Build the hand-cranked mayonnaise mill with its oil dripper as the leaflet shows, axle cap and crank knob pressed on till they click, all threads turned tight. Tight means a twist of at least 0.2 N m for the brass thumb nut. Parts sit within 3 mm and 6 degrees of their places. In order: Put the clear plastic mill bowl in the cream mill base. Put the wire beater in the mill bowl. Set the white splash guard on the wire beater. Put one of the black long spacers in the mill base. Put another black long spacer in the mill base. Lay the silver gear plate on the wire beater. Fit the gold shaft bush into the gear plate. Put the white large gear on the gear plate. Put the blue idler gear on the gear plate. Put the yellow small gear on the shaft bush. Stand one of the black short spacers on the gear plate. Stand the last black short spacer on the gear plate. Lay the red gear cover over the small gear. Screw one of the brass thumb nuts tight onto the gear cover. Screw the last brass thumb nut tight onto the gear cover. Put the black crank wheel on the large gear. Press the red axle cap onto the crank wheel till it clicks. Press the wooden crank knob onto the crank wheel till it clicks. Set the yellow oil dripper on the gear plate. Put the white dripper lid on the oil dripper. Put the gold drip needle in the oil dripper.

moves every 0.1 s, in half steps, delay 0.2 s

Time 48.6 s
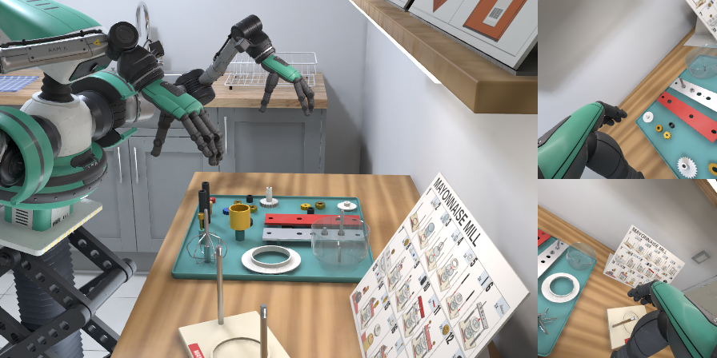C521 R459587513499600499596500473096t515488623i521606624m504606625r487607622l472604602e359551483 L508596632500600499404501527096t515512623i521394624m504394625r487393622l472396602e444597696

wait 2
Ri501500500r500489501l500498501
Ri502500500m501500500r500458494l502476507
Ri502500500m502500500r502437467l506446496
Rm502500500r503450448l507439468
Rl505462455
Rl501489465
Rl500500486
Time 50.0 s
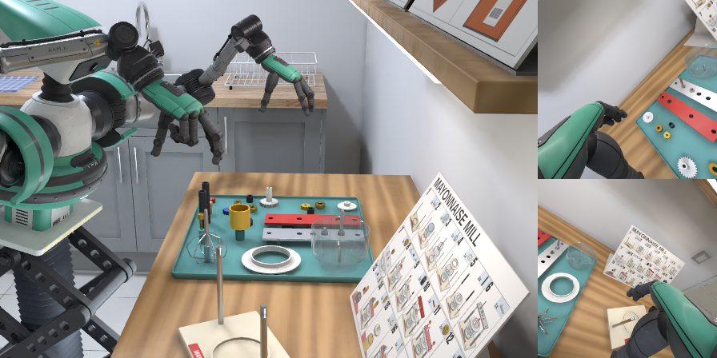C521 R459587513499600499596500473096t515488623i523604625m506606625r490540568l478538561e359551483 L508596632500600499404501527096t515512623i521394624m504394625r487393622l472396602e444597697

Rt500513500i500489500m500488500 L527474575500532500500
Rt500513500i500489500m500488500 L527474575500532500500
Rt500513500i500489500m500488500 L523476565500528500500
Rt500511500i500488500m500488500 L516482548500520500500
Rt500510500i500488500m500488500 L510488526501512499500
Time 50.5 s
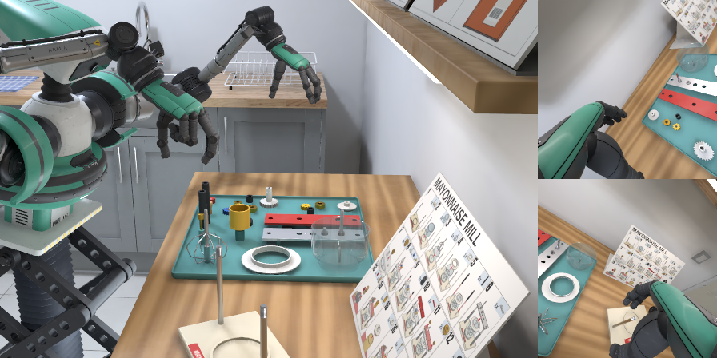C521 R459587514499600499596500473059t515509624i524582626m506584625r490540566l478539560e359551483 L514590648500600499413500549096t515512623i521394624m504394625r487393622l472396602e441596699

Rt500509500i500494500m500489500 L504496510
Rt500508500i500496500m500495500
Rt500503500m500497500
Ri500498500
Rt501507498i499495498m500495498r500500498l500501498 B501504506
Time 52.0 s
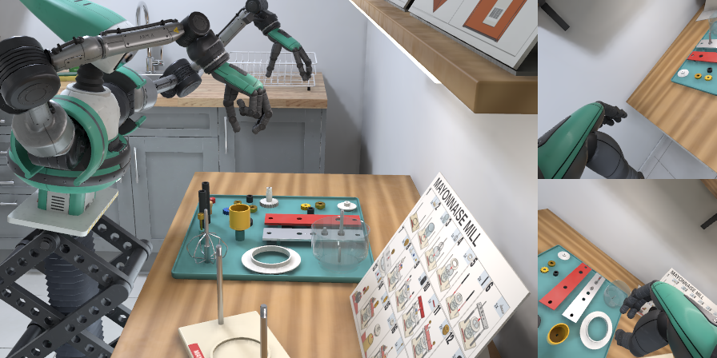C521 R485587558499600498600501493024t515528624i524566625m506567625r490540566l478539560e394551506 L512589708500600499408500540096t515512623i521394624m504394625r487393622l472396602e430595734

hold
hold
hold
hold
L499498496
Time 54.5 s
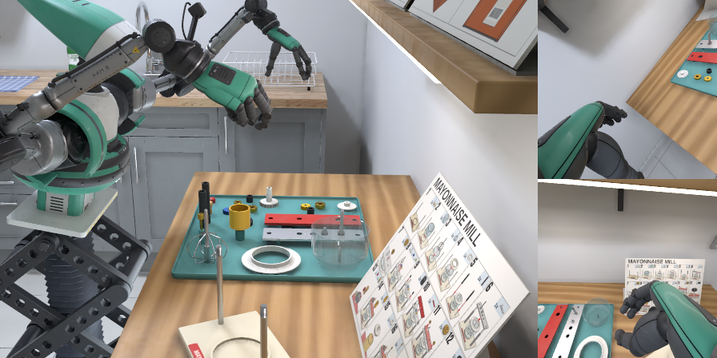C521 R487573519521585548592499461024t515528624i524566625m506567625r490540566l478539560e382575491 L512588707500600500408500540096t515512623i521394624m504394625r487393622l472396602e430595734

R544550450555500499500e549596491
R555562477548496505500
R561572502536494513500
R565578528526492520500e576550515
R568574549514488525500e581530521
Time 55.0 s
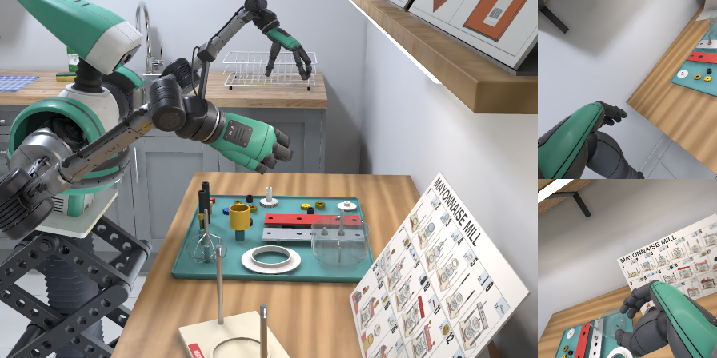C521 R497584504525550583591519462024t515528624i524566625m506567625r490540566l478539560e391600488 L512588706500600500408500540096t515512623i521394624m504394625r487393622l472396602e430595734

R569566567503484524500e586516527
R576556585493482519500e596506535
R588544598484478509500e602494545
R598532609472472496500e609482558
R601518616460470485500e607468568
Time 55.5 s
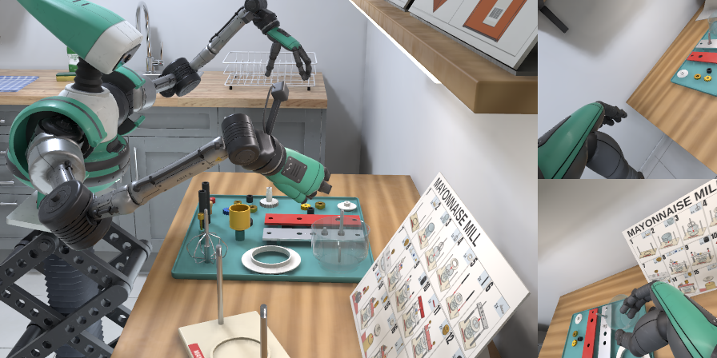C521 R515601520504547588589538476024t515528624i524566625m506567625r490540566l478539560e413608494 L512588706500600500408500540096t515512623i521394624m504394625r487393622l472396602e430595734

R596504618452468479500e598454576
R583492614446470476500e582446577
R571480600443472476500e568438579
R558476574442476477500e553436574
R547478541442484480500e535438560
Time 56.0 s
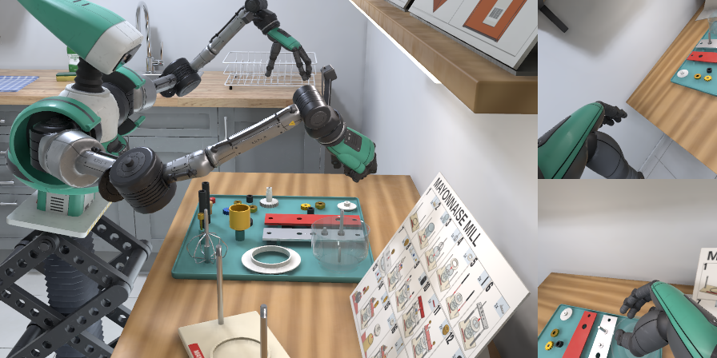C521 R538605547490577563598519492024t515528624i524566625m506567625r490540566l478539560e439599512 L512588707500600500408500540096t515512623i521394624m504394625r487393622l472396602e430595734

R535480506446492484500e517446543
R525480480452498489500e511452533
R517478466459502491500e507460523
R512480462465504494500e498468515
R509480468472504496500
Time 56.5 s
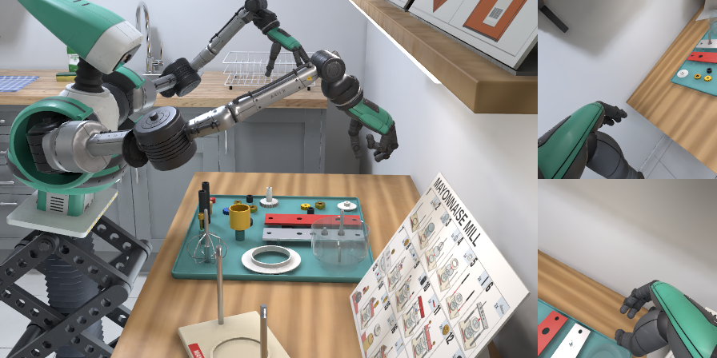C521 R548600552495597524600505497024t515528624i524566625m506567625r490540566l478539560e448584527 L512588707500600500408500540096t515512623i521394624m504394625r487393622l472396602e430595734

R506482473478502496500
R505486482486502496500
R502492490493502498500
hold
R499500499
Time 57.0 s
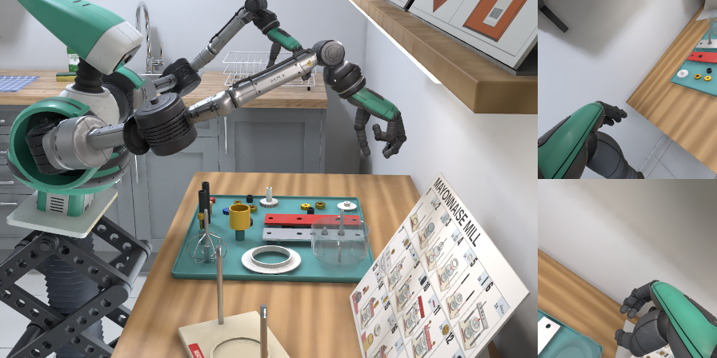C521 R550596543500600501600500494024t515528624i524566625m506567625r490540566l478539560e448578530 L512588707500600500408500540096t515512623i521394624m504394625r487393622l472396602e430595734

hold
hold
R500516500
R499536501
R499560499
R499574499e492532467
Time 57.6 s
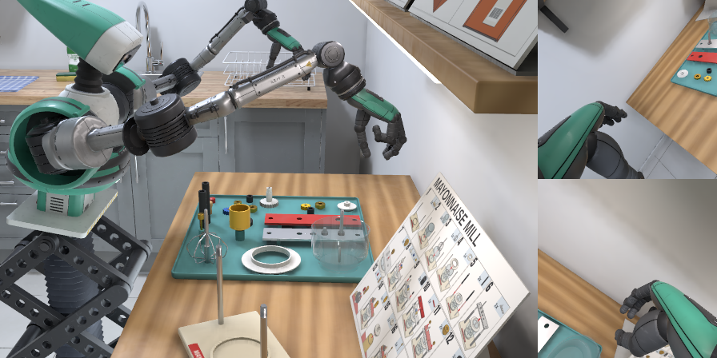C521 R550596543500600500600500494024t515528624i524566625m506567625r490540566l478539560e448578530 L512588707500600500408500540096t515512623i521394624m504394625r487393622l472396602e430595734

R499584499e490534468
R499586501500498500500e492534473
R499586501
R500578500
R500560500
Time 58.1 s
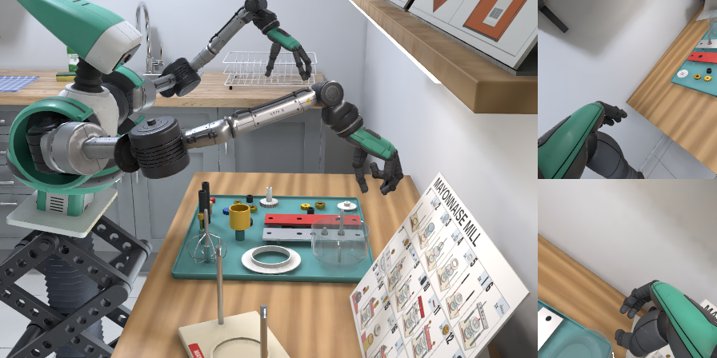C521 R550615543500600500600500494024t515528624i524566625m506567625r490540566l478539560e446587523 L512588706500600500408500540096t515512623i521394624m504394625r487393622l472396602e430595734

R499542499
R497520500
R499506501
hold
hold
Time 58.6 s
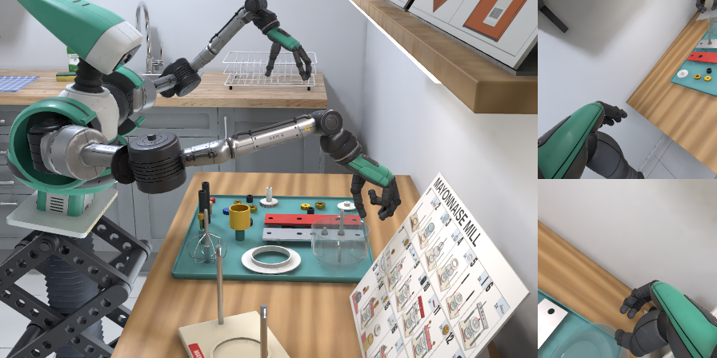C521 R550629543500600500600500494024t515528624i524566625m506567625r490540566l478539560e445593520 L512588706500600500408500540096t515512623i521394624m504394625r487393622l472396602e430595734

R497514503
R491530505500502500500
R493548504
R496552501
R499548501
R500536500
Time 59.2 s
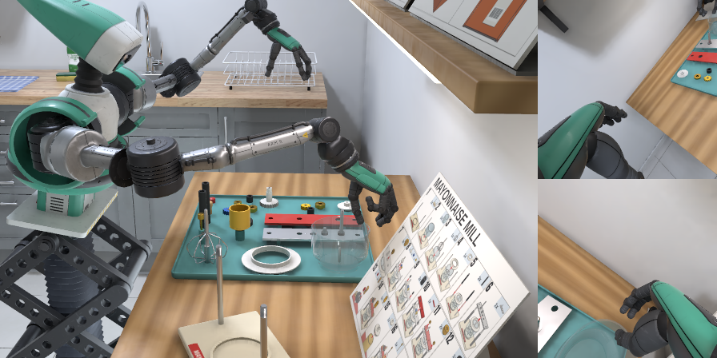C521 R549635544500600500600500493024t515528624i524566625m506567625r490540566l478539560e444595518 L512588707500600500408500540096t515512623i521394624m504394625r487393622l472396602e430595734

R500518500
R500506500
hold
hold
Rt500506500i500496500m500495500
hold
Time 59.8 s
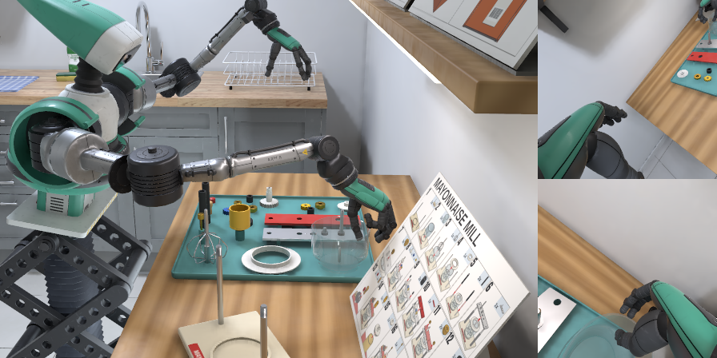C521 R549643544500600500600500494024t515528624i524566625m506567625r490540566l478539560e444599518 L512588707500600500408500540096t515512623i521394624m504394625r487393622l472396602e430595734

Rt500505500i500495500m500495500
Rt500505500i500495500m500495500
Rt500504500i500495500m500495500
Rt500505500i500495500m500495500
Rt500505500i500495500m500495500
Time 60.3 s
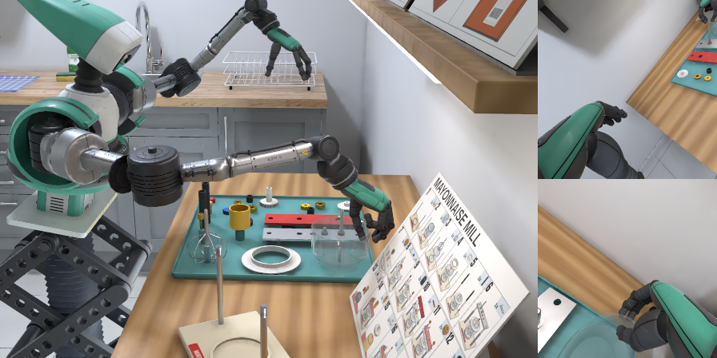C521 R549643544500600500600500494010t515535625i524560625m506560625r490540566l478539560e444599518 L512588707500600500408500540096t515512623i521394624m504394625r487393622l472396602e430595734

Rt500505500i500495500m500495500
Rt500502500i500495500m500495500
Rt500507498i499497499m500497499r500500499
Rt502520491i498492496m499492495r500500497l501500498
Rt504532484i497487493m499487491l501500497
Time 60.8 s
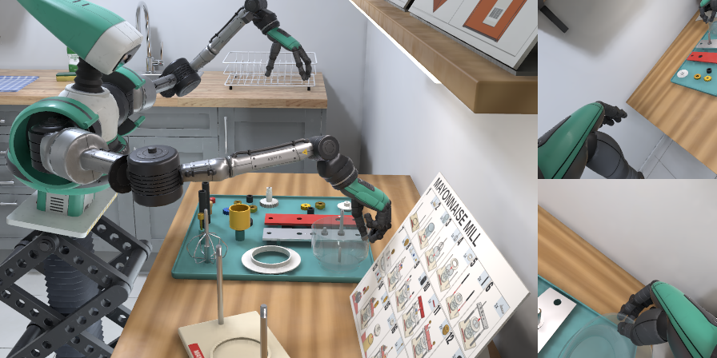C521 R549642544500600500600500494000t515539625i524554626m506554626r490540566l478539560e444599518 L512588707500600500408500540096t515512623i521394624m504394625r487393622l472396602e430595734

Rt505533482i496485492m499485490r500500497
Ri496484493r500500497l501500497
Rr500500497
Rt505531483i498483492r500500497l500500498
Rt503531483i494485492r500500497l500500498
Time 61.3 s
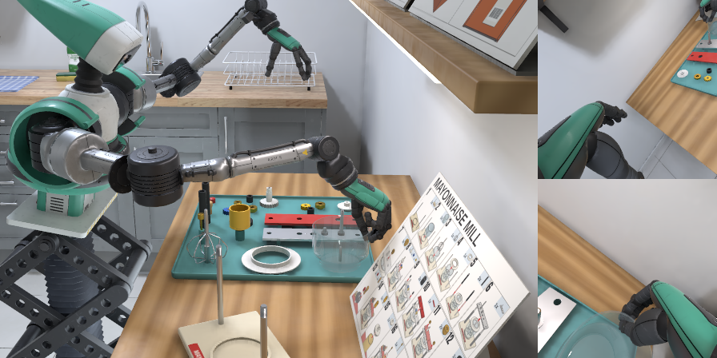C521 R549643544500600500600500494000t516543624i524553625m506553624r490540562l479539556e444599518 L512588707500600500408500540096t515512623i521394624m504394625r487393622l472396602e430595734

hold
Ri492487494r500501497l500501498
hold
R497496500
Rt505531483i494485492r499501499l500501499
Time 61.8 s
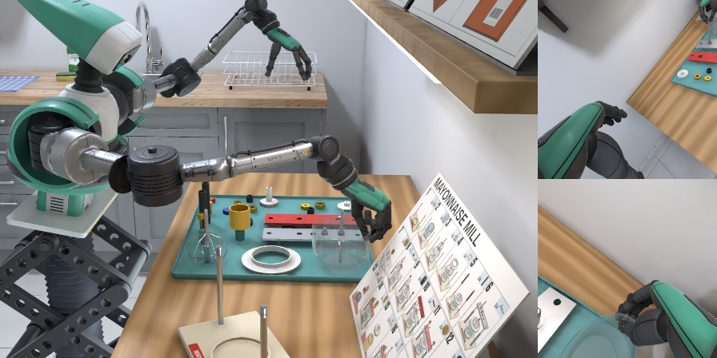C521 R549643544500600500600500494000t516542624i527552625m506553624r491540558l479540553e444599518 L512588707500600500408500540096t515512623i521394624m504394625r487393622l472396602e430595734

hold
R500498500
R500496500r500502499l500501499
R500480500e501486501
R499462499e501478501
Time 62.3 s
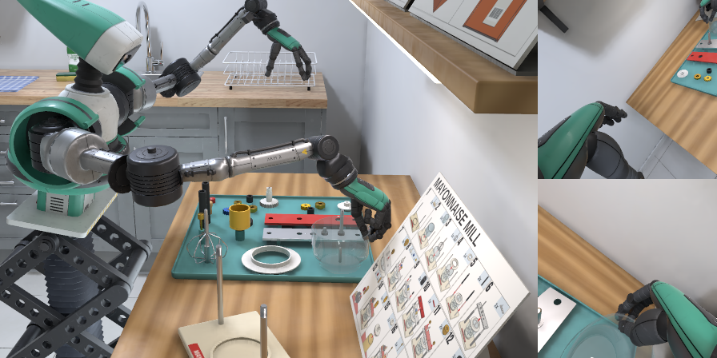C521 R549642544500600500600500494000t516542624i528551624m506553624r490542557l478541552e444599518 L512588707500600500408500540096t515512623i521394624m504394625r487393622l472396602e430595734

R495444494
R488438484
R474438459500498500500
R457448434t505533482i492485492
R446450419
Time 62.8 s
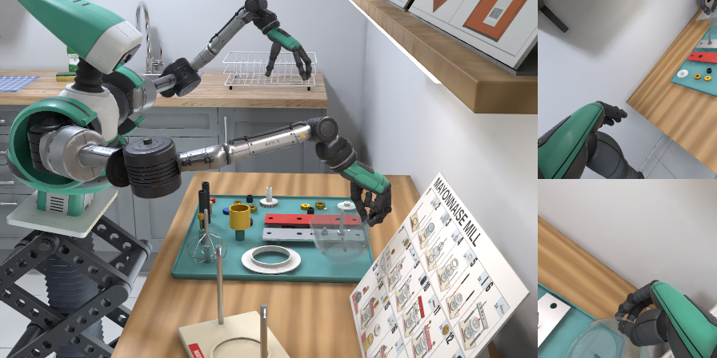C521 R548631541500600500600500494000t516542624i527550624m506553624r490543556l478542551e443594517 L512588707500600500408500540096t515512623i521394624m504394625r487393622l472396602e430595734

R442450415500496503500
R444448416t507532483i497484493e443484454
R445450415501496501500
R445448415
R444450413500498503500t506533482i503484493m499487493
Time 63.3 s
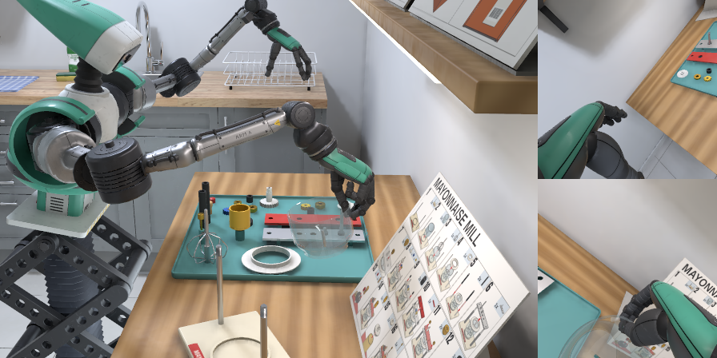C521 R534619521500600500600500496000t515541624i517553625m506552624r490543556l478542551e431592504 L512588706500600500408500540096t515512623i521394624m504394625r487393622l472396602e430595734

R444450413500498503500
R444450413501496501500
R442448415
R444448416499498501500
R445450415499498501500
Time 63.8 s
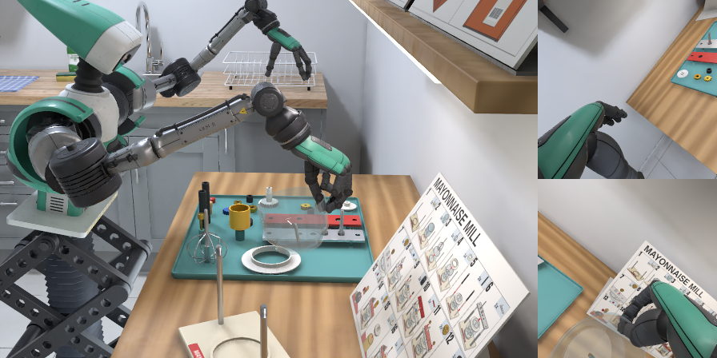C521 R520606499500600501600500499000t516540624i518551624m508551624r490543556l478542551e419590496 L512588706500600500408500540096t515512623i521394624m504394625r487393622l472396602e430595734

R445452415500496503500t504535481e478486490
R445468415e478488493
R446492419e474498491
R458538435500498500500e463516485
R470580454
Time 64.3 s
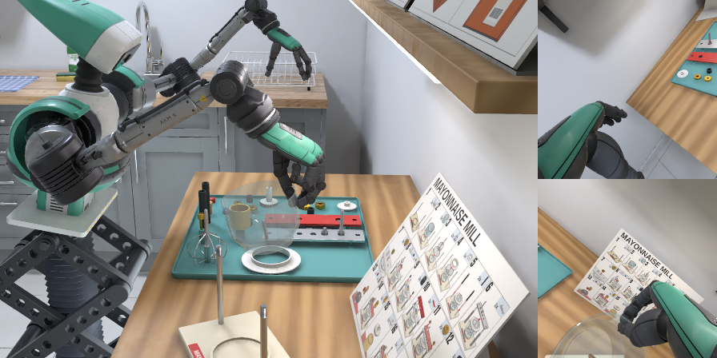C521 R506596477499600501600501501000t515540624i518551624m508551624r490543556l478542551e412587493 L512588707500600500408500540096t515512623i521394624m504394625r487393622l472396602e430595734

R478602466
R479604468500500503500
R480596472t503535482
R483584475
R485562481500498500500
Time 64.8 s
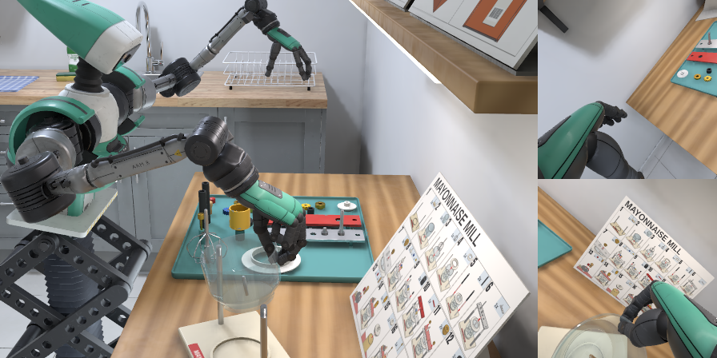C521 R498617466498600501600502502000t515540624i518551624m508551624r490543556l478542551e401594489 L512588706500600500408500540096t515512623i521394624m504394625r487393622l472396602e430595734

R491542487
R495520494
R499506499
hold
hold
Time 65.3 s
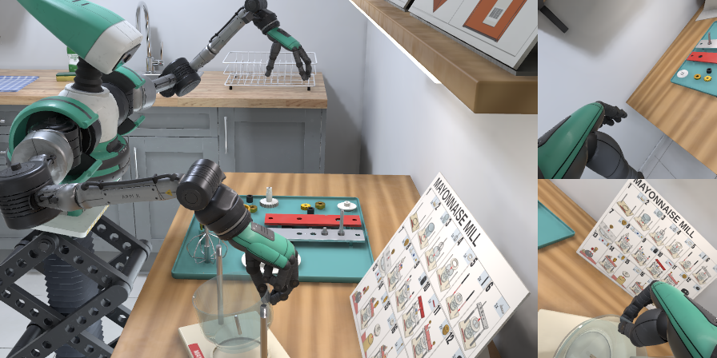C521 R496630462499600501600501503000t515540624i518551624m508551624r490543556l478542551e396597488 L512588706500600500408500540096t515512623i521394624m504394625r487393622l472396602e430595734

R506512497496500504500
R510526493494500508500t503536480i502485492m497486492
R510528493494500508500
R506520495t503535481
R499514499497500500500i502483492m498487493
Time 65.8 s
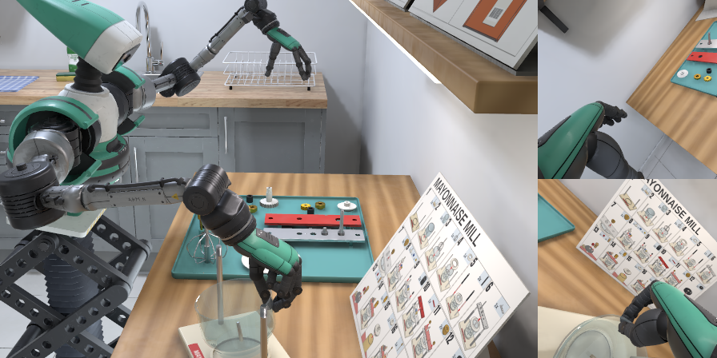C521 R497633461495600498600505503000t514540624i517551624m507551624r490543556l478542551e398597489 L511588706500600500408500540096t515512623i521394624m504394625r487393622l472396602e430595734

R493510501
R490504501i501485493m498486492
R490500501i499492496m496483490
R493502498500500503500i499493497m497484490
R499504499500500506500m499487492
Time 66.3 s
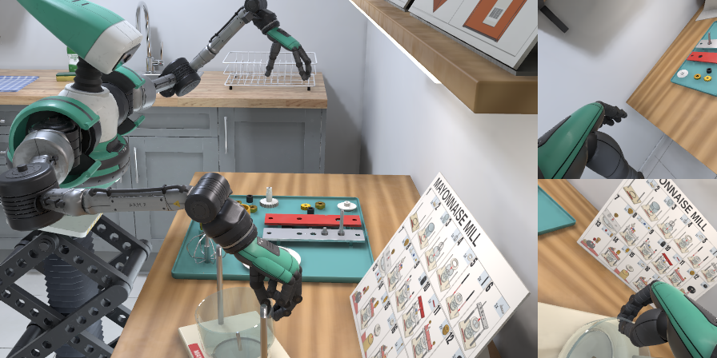C521 R497636461495600497600505503000t514541624i523551624m507552624r490543556l478542551e398597489 L511588707500600500408500540096t515512623i521394624m504394625r487393622l472396602e430595734

R503504500501500507500
R504504502501500507500
R504504502501500507500i497492497m497483490
R506504500498500507500m496482489
R504504499498500507500
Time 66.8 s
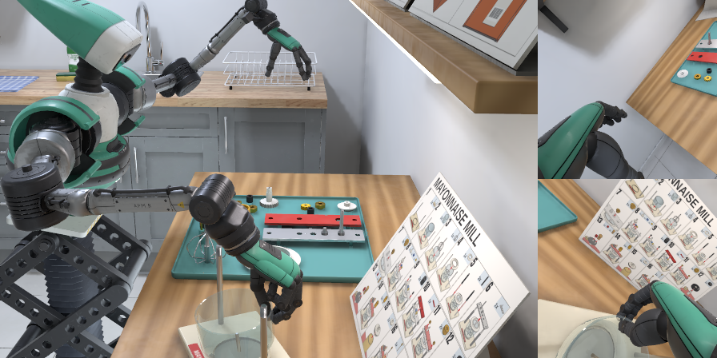C521 R497638461491600497599510503000t515542624i525552625m509553625r490543556l478542551e399598489 L512588706500600500408500540096t515512623i521394624m504394625r487393622l472396602e430595734

R506504500500500506500i497490495m499485491
R506504500501500507500
R506504500500500508500t504533482m499486492
R506504500500500508500i497490496m501488494
R504504502500500506500m500486493
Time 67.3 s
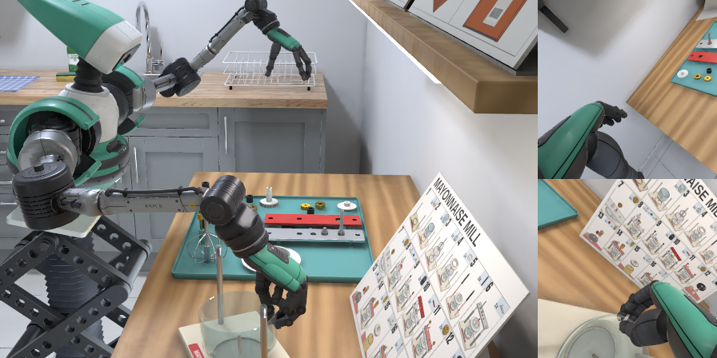C521 R498639461485599497599515503000t514542624i524553625m504552624r490543556l478542551e404598490 L512588706500600500408500540096t515512623i521394624m504394625r487393622l472396602e430595734

Rm497482490
Ri497488495m498484491
R499498499m501487493
Rm499486492
Rt502525488i497492497m498487493
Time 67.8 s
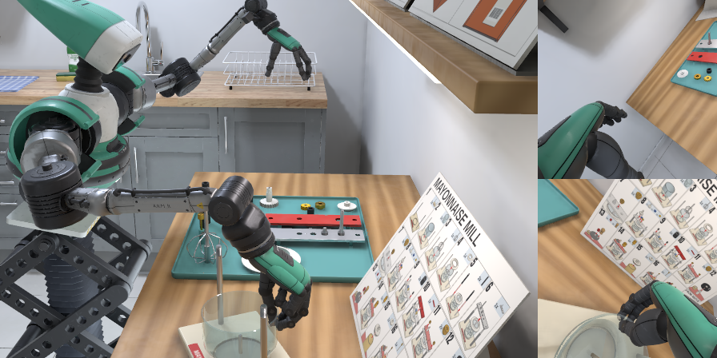C521 R498640461482598497598518503000t515542624i524553625m507553625r490543556l478542551e407598491 L512588706500600500408500540096t515512623i521394624m504394625r487393622l472396602e430595734

Rt500509497i499497499m497494497
Rt499500500i500501500m498500500
Rt499499500i500501500m498501500
Rt499499499i500502500m499502500
Rt499499499i500502500m500503500
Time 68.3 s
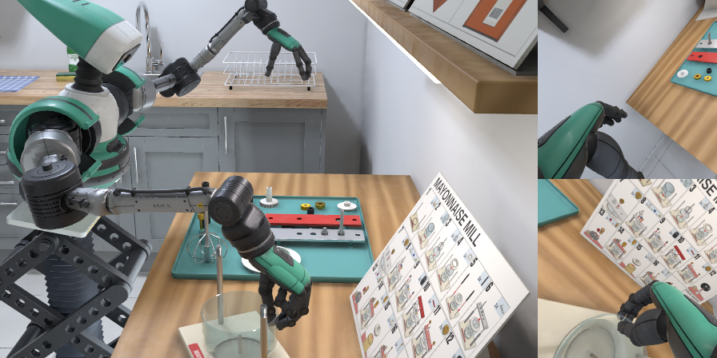C521 R498640461482598497598518503000t516540625i525554625m508553625r490543556l478542551e407598491 L512588707500600500408500540096t515512623i521394624m504394625r487393622l472396602e430595734

Rt499495500i500506500m500506500r500499501l500499501
Rt499490500i500508500m500509500r500499502l500500503
Rt500492500i499507500m499507500r500498506l500499504
Rt500495500r500499504l501497504
Rr500499507l501498505
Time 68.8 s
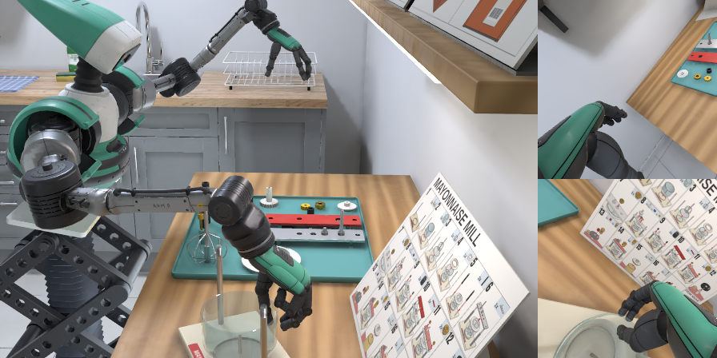C521 R498640461482598497598519503014t515533624i525562625m507562625r490542557l478542553e407598491 L512588707500600500408500540096t515512623i521394624m504394625r487393622l472396602e430595734

hold
R500498500r500499503
R500488500r500500502l500500502
R500474500
R500458500e507484502
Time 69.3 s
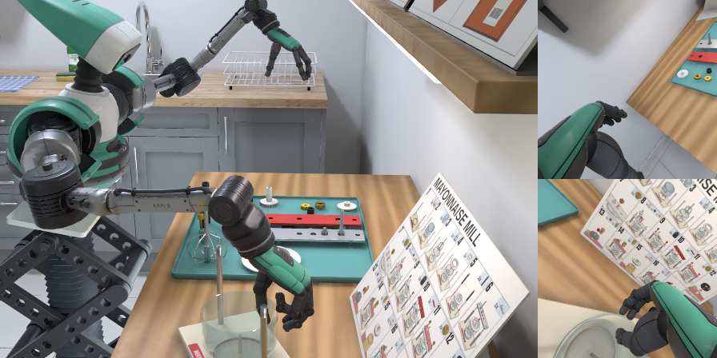C521 R498640461481598497598519503020t515529624i524564625m506564625r490540565l479539559e407598491 L512588707500600500408500540096t515512623i521394624m504394625r487393622l472396602e430595734

R499452501e507482502
R499458501e507484502
R500470500
R500482500
hold
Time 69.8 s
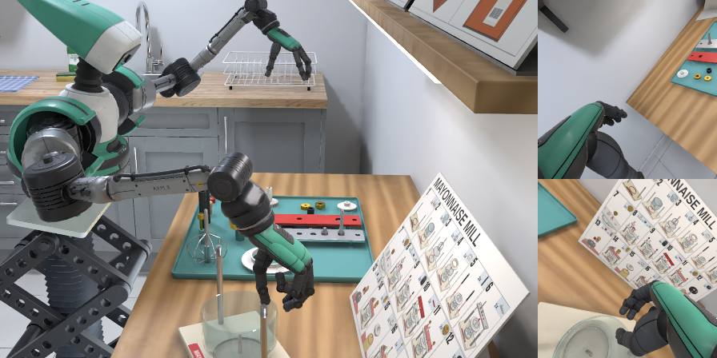C521 R498630461482598497598518503020t515529624i524564625m506564625r490541566l478539560e408595491 L512588707500600500408500540096t515512623i521394624m504394625r487393622l472396602e430595734

hold
hold
R492496515500496500500
R485490535501492499500
R474484558503486497500
R466478576503480495500
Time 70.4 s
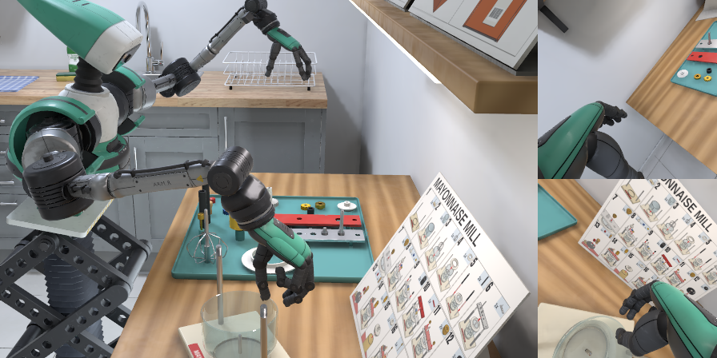C521 R498629462482598497598519504020t515529624i524564625m506564625r490541566l478539560e408594491 L512588706500600500408500540096t515512623i521394624m504394625r487393622l472396602e430595734

R460476590503476495500
R458476597504476496500
R456482601504474496500
R458488603504474496500
R456492604504474496500
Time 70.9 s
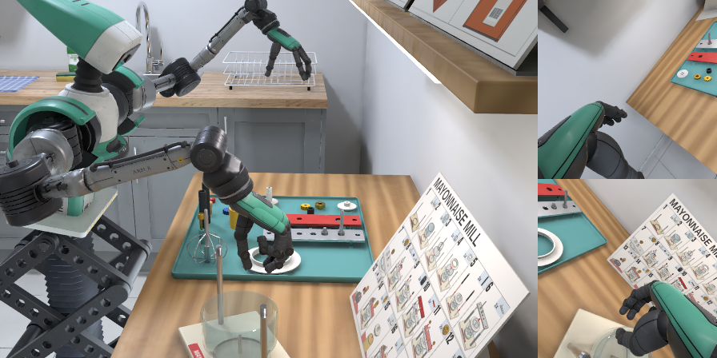C521 R491624479486599496597515519020t515529624i524564625m506564625r490541566l478539560e395595488 L511588707500600500408500540096t515512623i521394624m504394625r487393622l472396602e430595734

R456496604506474495500
R455500602506472495500
R455502602507472496500
R458504603506474497500
R458506603504474496500
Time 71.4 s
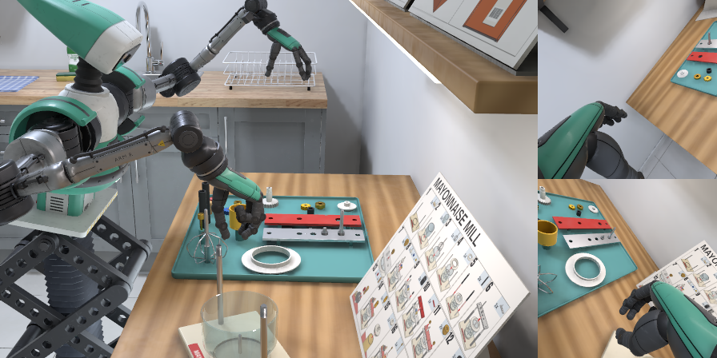C521 R479622507492600496590509543020t515529624i524564625m506564625r490541566l478539560e383596487 L512588707500600500408500540096t515512623i521394624m504394625r487393622l472396602e430595734

R458504603506472495500e483506499
R456504601506474495500e490508498
R460504593504476496500
R466502582504478496500
R473502562503484497500
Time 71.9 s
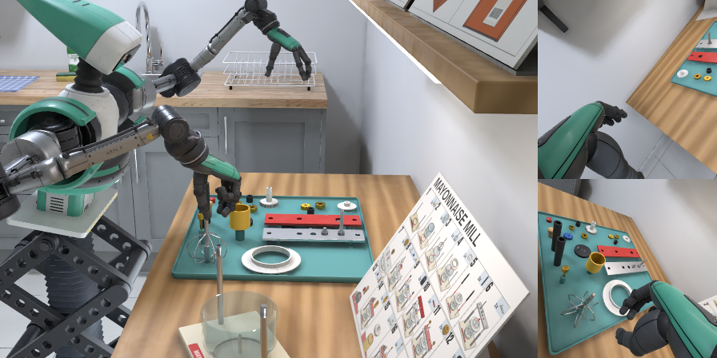C521 R469623533497600498578503563020t515529624i524564625m506564625r490541566l478539560e378597488 L512588707500600500408500540096t515512623i521394624m504394625r487393622l472396602e430595734

R482500543503490497500
R490500522501494499500
hold
R500500500
hold
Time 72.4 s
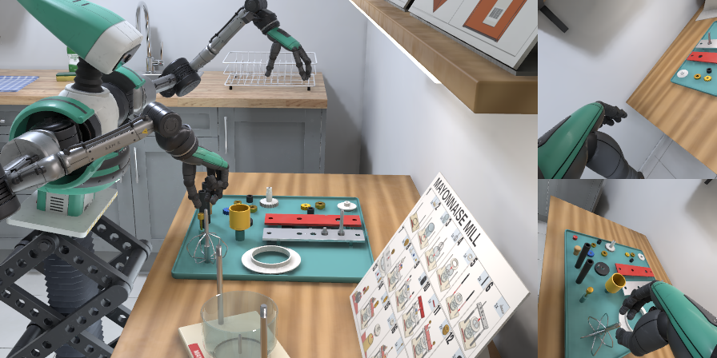C521 R463624548500600499569500572020t515529624i524564625m506564625r490541566l478539560e378597488 L512588707500600500408500540096t515512623i521394624m504394625r487393622l472396602e430595734

hold
hold
R503512497
R503524495
R503534495501498501500
R501538499
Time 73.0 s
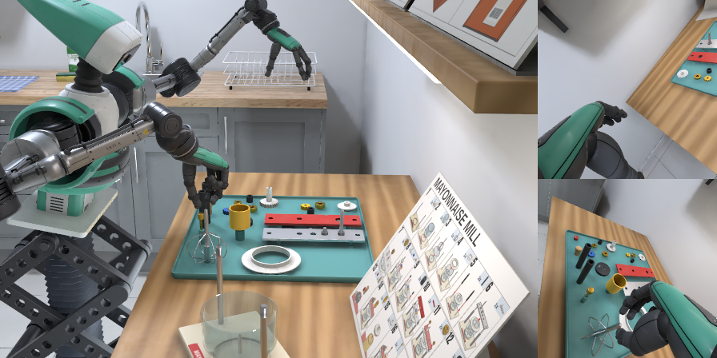C521 R463624548500600500569500572020t515529624i524564625m506564625r490541566l478539560e378597488 L512588707500600500408500540096t515512623i521394624m504394625r487393622l472396602e430595734

R500534500
R500524500
R500512500
hold
hold
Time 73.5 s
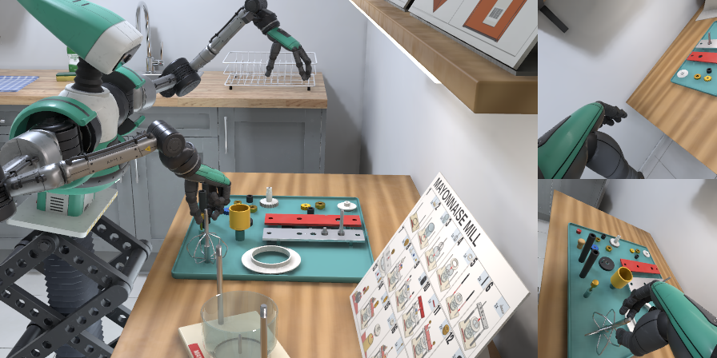C521 R464633547499600500568500573020t515529624i524564625m506564625r490541566l478539560e377597488 L512588707500600500408500540096t515512623i521394624m504394625r487393622l472396602e430595734

hold
Rt500504500i500495500m500496500
hold
Rt500504500i500495500m500496500
Rt500504500i500495500m500496500
Ri500495500m500496500
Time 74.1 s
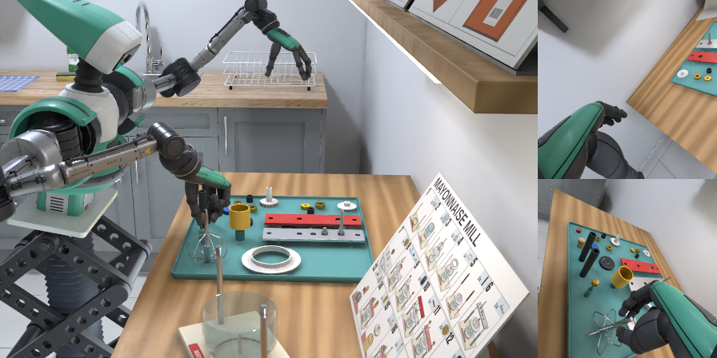C521 R464633547499600500568500573013t515533624i524560625m506560625r490541566l478539560e376597488 L512588707500600500408500540096t515512623i521394624m504394625r487393622l472396602e430595734

Rt500504500i500495500m500496500
Rt500504500i500495500m500496500
Rt500504500i500495500m500496500
Rt500499500i500499500m500498500
Rt500504499i499498499m500499499r500500499l501500499
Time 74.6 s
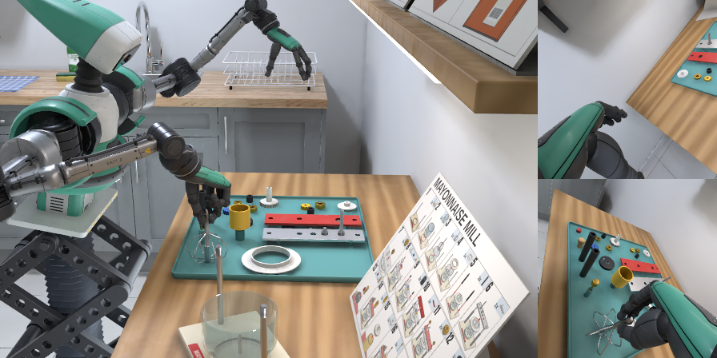C521 R464633547499600500568500573003t515537624i524554626m506555625r490541566l478539560e376597488 L512588707500600500408500540096t515512623i521394624m504394625r487393622l472396602e430595734

Rt501508497i499497498m500498498r500500497l501500497
hold
Ri499496499m500496499r500500497l500500497
Rr500500497l500500498
Rr500500497l500500498
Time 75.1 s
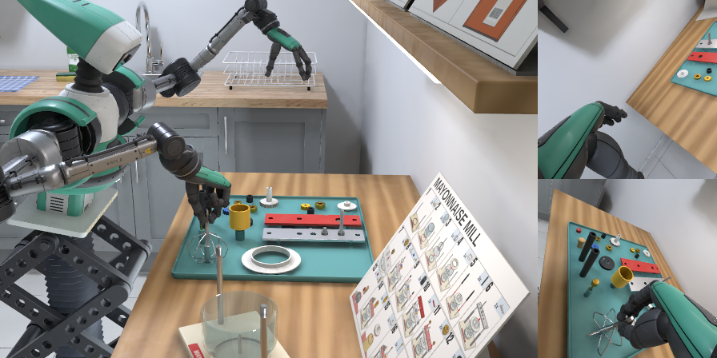C521 R464633547499600500568500573000t515539624i524552625m506555625r490540564l479539557e376597488 L512588707500600500408500540096t515512623i521394624m504394625r487393622l472396602e430595734

Rr500500497l501501498
hold
R500490500r500501498l500501498
R499474499
R499454499
R500440500r499501499l500501499
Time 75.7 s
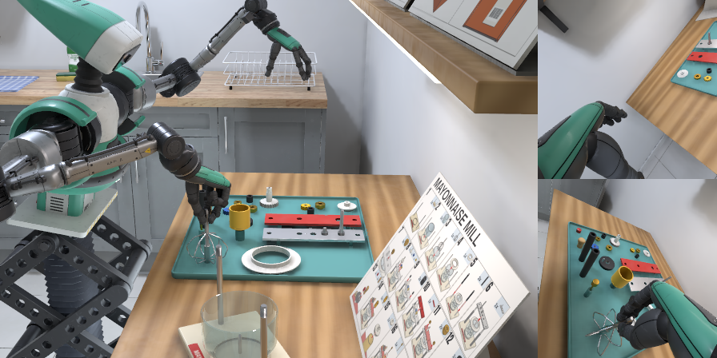C521 R464633547499600500568500573000t515538624i524552626m507554625r490541559l479540554e377597488 L512588707500600500408500540096t515512623i521394624m504394625r487393622l472396602e430595734

R502434490
R506436473500502500500
R511438450
R517440429500502500500
R522440413500502500500
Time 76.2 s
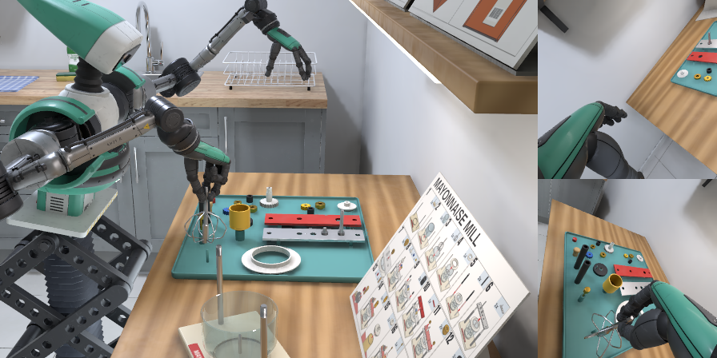C521 R464619544500600500569500573000t515538624i524552626m507554625r490542558l478542552e379596488 L512588707500600500408500540096t515512623i521394624m504394625r487393622l472396602e430595734

R522442408500504500500
R522442408
R520442409499504499500
R520442409
R520442409497504500500
